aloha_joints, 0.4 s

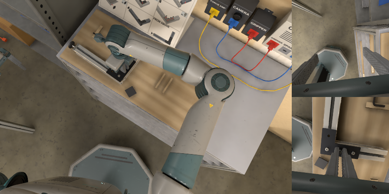R joints 88 22 -84 101 -91 96 -166, 581 -50 917, 0 0 -100, 90 -44 0, 9. L joints 90 64 -62 131 -71 111 -45, 421 332 1040, 0 0 -100, 91 -42 0, 128. Torso joints 642. Base. Camera 240 -182 1867, 24 2 -97, 15 -99 1
[1.568, 1.119, -1.081, 2.284, -1.239, 1.934, -0.784, 1.00, 1.532, 0.389, -1.461, 1.760, -1.588, 1.675, -2.889, 0.07, 0.642, 0.000, 0.000, 0.000]

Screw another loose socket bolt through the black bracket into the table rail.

[1.564, 1.120, -1.082, 2.285, -1.243, 1.931, -0.785, 1.00, 1.531, 0.388, -1.464, 1.757, -1.588, 1.673, -2.450, 0.00, 0.643, 0.000, 0.000, 0.000]
